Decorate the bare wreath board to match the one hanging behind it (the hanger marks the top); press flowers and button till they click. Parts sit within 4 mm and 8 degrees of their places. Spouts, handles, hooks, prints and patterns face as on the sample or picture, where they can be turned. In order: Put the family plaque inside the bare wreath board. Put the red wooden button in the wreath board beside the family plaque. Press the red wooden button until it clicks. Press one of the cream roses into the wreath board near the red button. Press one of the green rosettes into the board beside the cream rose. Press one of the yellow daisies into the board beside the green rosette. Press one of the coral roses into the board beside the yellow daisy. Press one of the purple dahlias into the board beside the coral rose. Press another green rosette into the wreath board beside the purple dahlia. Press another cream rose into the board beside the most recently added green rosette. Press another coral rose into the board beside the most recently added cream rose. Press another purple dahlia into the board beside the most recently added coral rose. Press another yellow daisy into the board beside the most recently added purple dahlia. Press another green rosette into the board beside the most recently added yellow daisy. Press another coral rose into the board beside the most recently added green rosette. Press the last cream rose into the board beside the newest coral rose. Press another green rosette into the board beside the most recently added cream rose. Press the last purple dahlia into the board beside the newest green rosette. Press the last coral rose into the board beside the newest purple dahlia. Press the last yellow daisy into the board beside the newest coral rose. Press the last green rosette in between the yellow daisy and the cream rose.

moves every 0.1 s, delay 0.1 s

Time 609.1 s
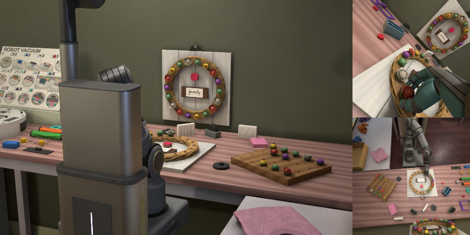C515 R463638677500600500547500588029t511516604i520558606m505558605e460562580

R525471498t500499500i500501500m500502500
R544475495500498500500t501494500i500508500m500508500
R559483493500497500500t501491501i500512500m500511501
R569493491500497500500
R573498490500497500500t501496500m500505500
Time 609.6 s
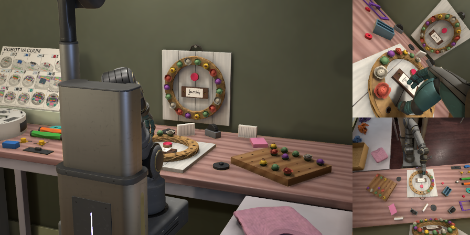C515 R479629675500600500544500590046t512509605i520568606m505568606e464563574

R575500490500497500500
R576501490500497500500
R576501490500497499500m500501500
R576500490500497499500
R576500490
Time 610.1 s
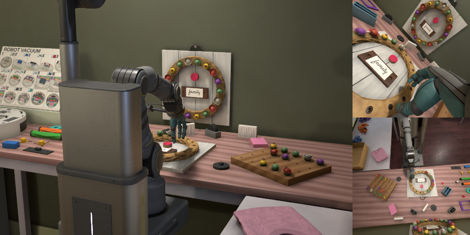C515 R508629671499600500540500592049t513508604i520570605m505570605e472562576

R577500490500498499500
R577501490500498499500
R577501490500497499500
R576501489499497499500
R576502489499497500500
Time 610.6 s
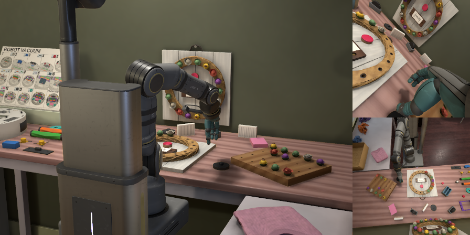C515 R538629667499600500536500593049t513508604i520570605m505570605e482559586

R575500489499498499500
R574497490500497498500e506508598
R573495492501497496500e517519594
R574498492502497497500e537529577
R575502492501497499500
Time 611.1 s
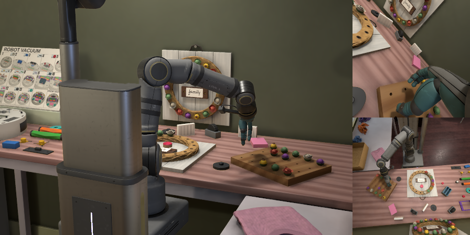C515 R567628663500600499533501594049t513508604i520570605m505570605e488562620

R576503490501497500500
R571507490501497500500
R560515491501497500500
R544521493501497500500
R526521496
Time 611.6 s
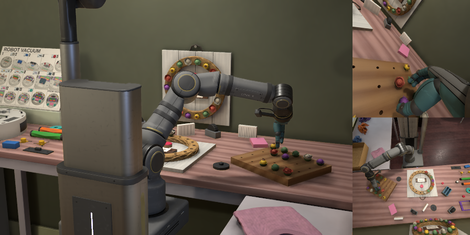C515 R594632659499600500528500596049t513508604i520570605m505570605e512578630

R513516498
R504509500500500499500
hold
hold
hold
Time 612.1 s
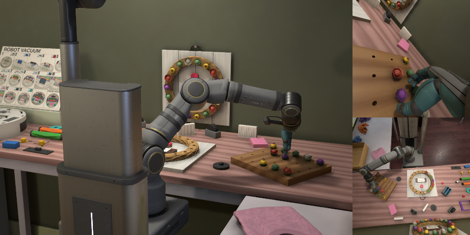C515 R597636659500600500528500596049t513508604i520570605m505570605e515581630

hold
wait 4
R499500499e499503505
Re499508511
Re499513517
Re500517520
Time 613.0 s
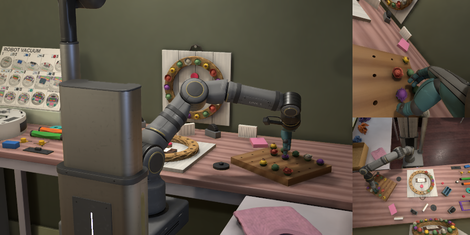C515 R597636658500600500528500596049t513508604i520570605m505570605e515582633

Re500519520
R500502501t500505500i500496500m500496500e501519518
R500509501t500506500i500495500m500495500e501513512
R500514501i500495500m500495500
R500515500t500505500i500495500m500495500
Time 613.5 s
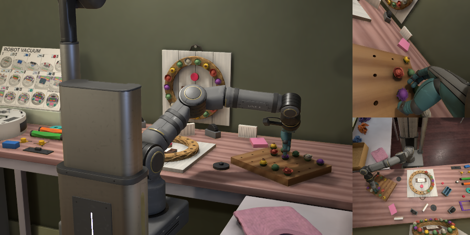C515 R597638659500600500528500596040t513513604i520565605m505566605e515588639

R500511500i500495500m500495500
R500506500t500504500i500495500m500495500
Rt500503500i500495500m500495500
Rt500504500i500495500m500495500
R500497500t500499500m500495500
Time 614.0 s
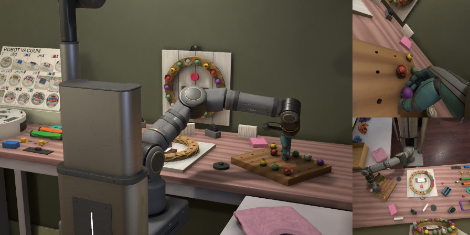C515 R597641659500600500528500596029t513517604i520559606m505559605e515589640

R500489500500501500500t500503499i500498499m500499499
R499478500500502500500t500510498i499495498m500497498
R495462500500504500500t501517496i499493498m500495497
R485455501500507500500m500494498
R466461503500508500500t501515497i499492498m500493498e458473506
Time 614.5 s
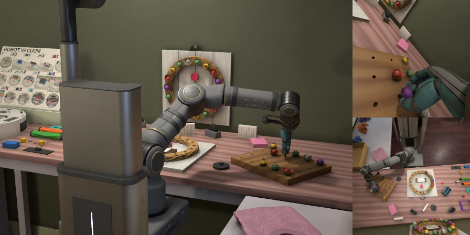C515 R595632659500600500531500595025t513520604i520557605m505557604e512585639

R447474505500509500500e440470511
R433488506500509501500i499491498m500492498e427471510
R428495505500509501500m500493498e421474504
R426500505500509501500e419481500
R426501505500509501500e418491498
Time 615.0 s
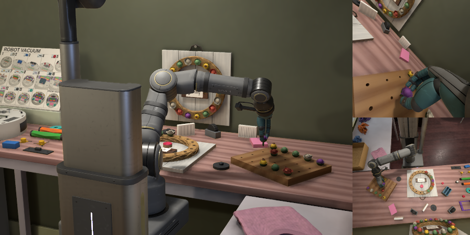C515 R571625661501600500543499590022t513521604i520555605m505555605e485574642

R425501505500509501500e418503499
R426500505499509501500e417515499
R426499505499509500500e417525498
R426499506499509500500e418535494
R426499506500509500500e420543488
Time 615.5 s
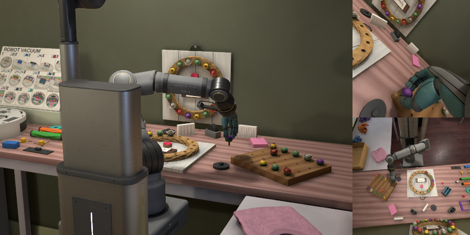C515 R542625663500600500554500584022t513521604i520555605m505555605e452580641

R426499506500509501500e424549481
R426499506500509501500e430556475
R426499506500508501500
R426500506500508500500
R426500506500509500500
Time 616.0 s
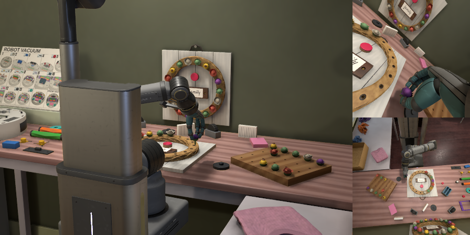C515 R512625666500600500564500577022t513521604i520555605m505555605e424601631

R427500506500509500500
R427500506500509501500e473561456
R427500506500509501500e483557460
R430502506499509501500e490553466
R439511505499509500500e499556478
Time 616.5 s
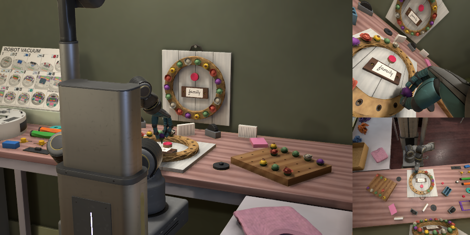C515 R482625668500600501573500568022t513521604i520555605m505555605e413625614

R453517504499509500500e505555489
R472520503e507545496
R486517502500504501500
R496511501
hold
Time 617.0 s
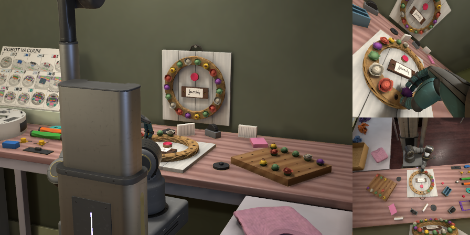C515 R470632669500600500579500562022t513521604i520555605m505555605e414641611

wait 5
R502500500
hold
hold
Rt501514496i500494498
hold
hold
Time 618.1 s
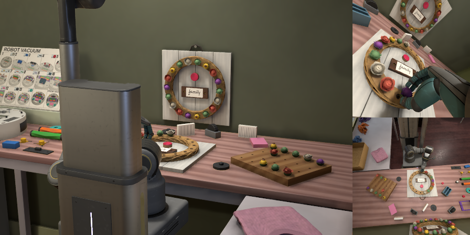C515 R470632669500600500579500562022t513521604i520555605m505555605e414641610

hold
hold
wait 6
R502504500t501518495i498491498m500492497e502506501
R502509500t501519494e505513502
R502515500t502521493i498489497m499490496e506518499
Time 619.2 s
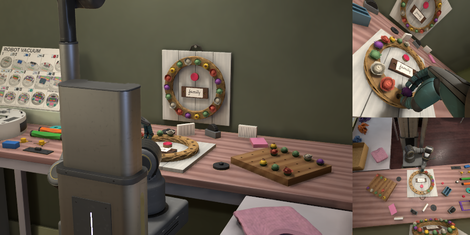C515 R470633669500600500579500562021t513522604i520555605m506555605e415643611

R501517500i499488496m499489496e506518496
R501514500
hold
hold
hold
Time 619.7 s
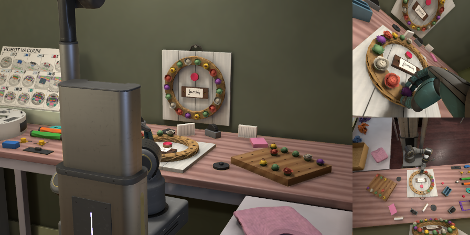C515 R470638669500600500579500562021t513522604i521555605m505555605e417648609

hold
hold
R501501500
R501502500
R501504500e500504500
R501505500e500505501
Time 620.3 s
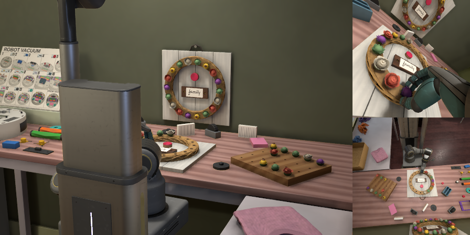C515 R470638669500600501579500562024t513520604i521556605m505556605e417648609

R501506500
R501506500
R501506500
R501506500
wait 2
R501500501500500500500
hold
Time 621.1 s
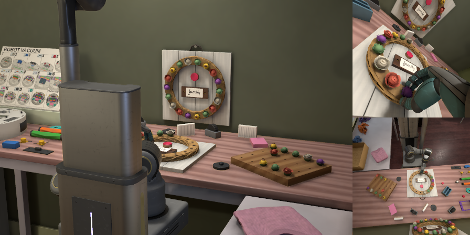C515 R470639669500600501579500562025t513519604i521556605m505557605e416649610

hold
hold
R501500500
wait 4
R501500500
hold
hold
hold
R501501500t501516496i498491498m500492497
R501504500t500504500i499498500m500498500
R501506500499500500500t500499500i500501500m500501500e503508501
Rt500499500i500501500m500501500
Rt500498500i500502500m500502500
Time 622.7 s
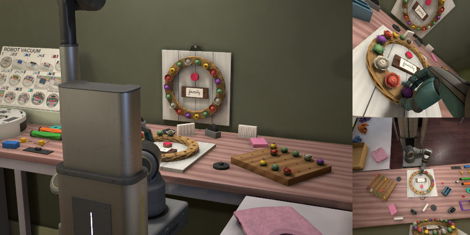C515 R470639669500600500579500562028t513517604i521558606m505558606e417650610

Rt500498500i500502500m500502500
Rt500494500i500507500m500508500
Rt500491500i499511500m500514500
Rt500493500m501515500
Rm501512500
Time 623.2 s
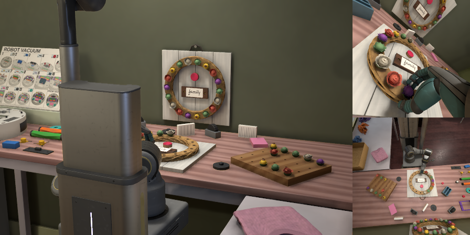C515 R470640669500600500579500562045t513510604i521567606m505568605e417650610

R501500500t500499500i499501500m500501500
Rm500497500
R501498500
R501491500m500498500
R501481500e492478501
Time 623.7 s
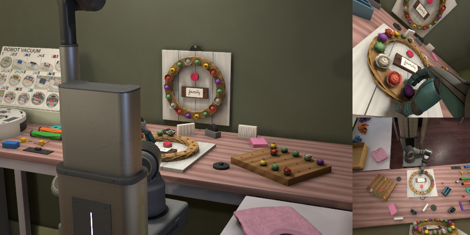C515 R470640669500600500579500562050t513508604i520570606m505571605e417650610

R501470500e489465502
R501462501e488454502
R502458501e489451501
R502459501e492457502
R502467500e496464501
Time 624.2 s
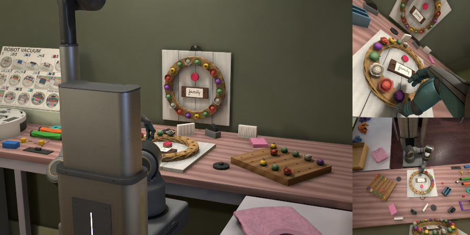C515 R470627669500600500579500562050t513508604i520570606m505571605e413633611

R502477500e497476498
hold
hold
hold
hold
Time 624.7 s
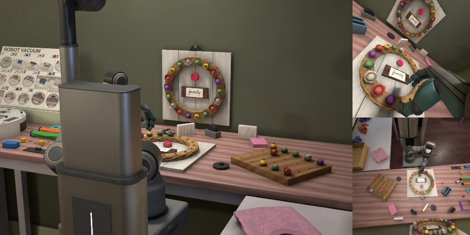C515 R470620669500600500579500562050t513508604i520570606m505571605e412627611

hold
Re501505505
Re502509509
hold
R501500500
hold
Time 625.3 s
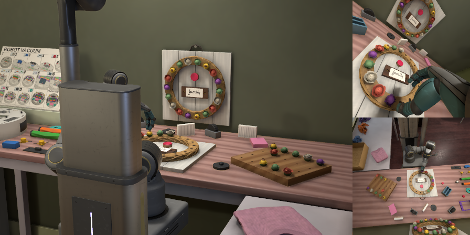C515 R470620669500600500579500562050t513508604i520570606m505571605e413629613

hold
hold
B493500500
B480500500
B464500500
B451500499
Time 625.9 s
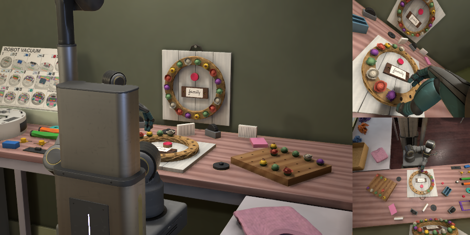C515 R467620663500600500579500562050t513508604i520570606m505571605e409629606

B444500499
B444499500
B450499500
B462500500
B478500500
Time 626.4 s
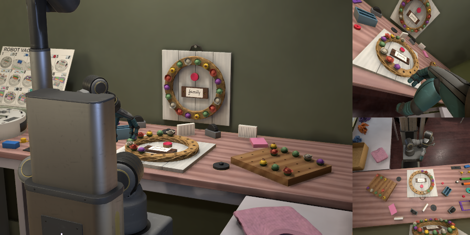C515 R456619638500600500579500562050t513508604i520570606m505571605e399629583

hold
hold
hold
hold
hold
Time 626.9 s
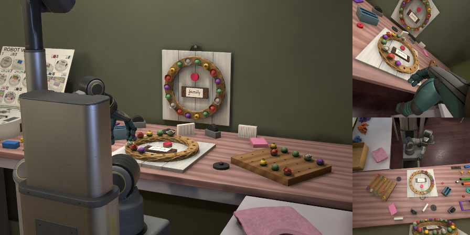C515 R455620637500600500579500562050t513508604i520570606m505571605e398629581

hold
R510499501e499491498
R520498501e498482499
R537499502e501474506
R552499503500501500500e505470518
R564500504e511466530
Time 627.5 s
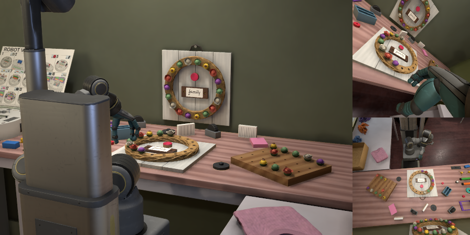C515 R462619637500600500579500562050t513508604i520570606m505571605e398622583

R571500504e517463538
R575500504
R576500504
R577500504500501499500
R576500504
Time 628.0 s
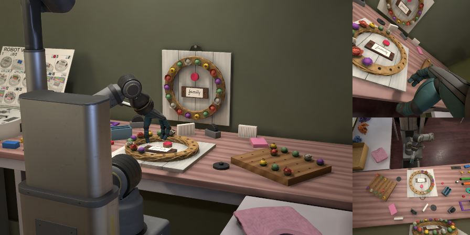C515 R490619639499600499579501561050t513508604i520570606m505571605e408605599

R577500504501501499500e548461538
R576500504501501500500
R577500504
R577499504501501499500
R577499504501501499500
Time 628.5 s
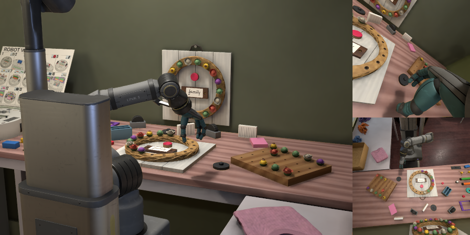C515 R520619641499600499580501560050t513508604i520570606m505571605e429590612

R576499504e567480518
R576499504e569487516
R576500504501501499500
R576500504
R575502505
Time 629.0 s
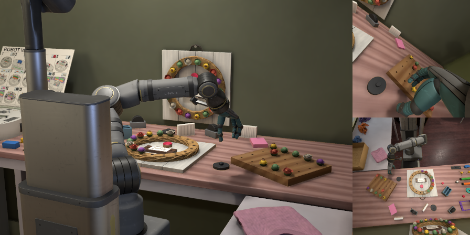C515 R550619642499600500581501559050t513508604i520570606m505571605e457584618

R569512504500501499500e567511504
R560525504e556517504
R540538502e536519506
R522545502501501500500e517516507
R508539501
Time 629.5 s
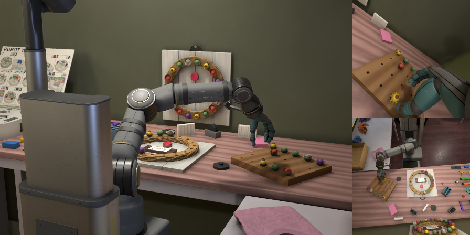C515 R574627643500600499581501558050t513508604i520570606m505571605e477589619

R502528500
R500515500
hold
hold
hold
